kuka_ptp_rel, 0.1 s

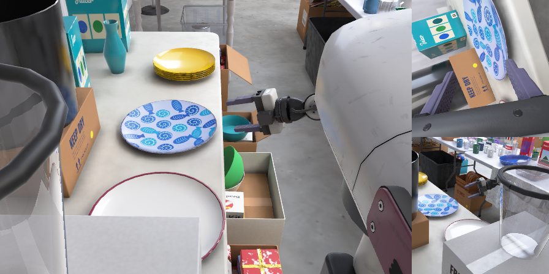R joints 49 52 -74 111 -97 49 -112, 772 230 95, 33 88 -34, -16 -30 -94, 70. Torso joints 507. Camera -80 298 630, 81 1 -58, 1 -100 0

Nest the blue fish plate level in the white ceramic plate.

PTP_REL {A1 -0.64, A2 -0.27, A3 -0.27, A4 -0.93, A5 -0.01, A6 -0.53, A7 -1.40}
